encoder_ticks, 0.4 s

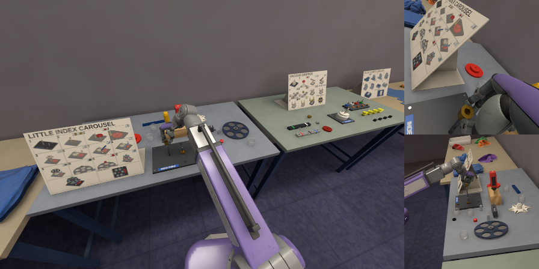R joints -21 107 78 30 -79 -28, 572 317 129, -16 15 -98, 58 81 3, 15, tips 15 29 122, 24 62 123, 7 58 122, -8 29 64, -17 31 57. Torso joints 507. Base. Camera 39 165 644, 74 -6 -67, -8 -100 0
1814,3264,78,2388,1146,1730,15,15,29,122,24,62,123,7,58,122,-8,29,64,-17,31,57,507,0,0,2048

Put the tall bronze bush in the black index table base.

1814,3253,73,2386,1162,1722,1,17,41,119,23,54,122,7,55,121,-8,28,64,-16,31,57,507,0,0,2048
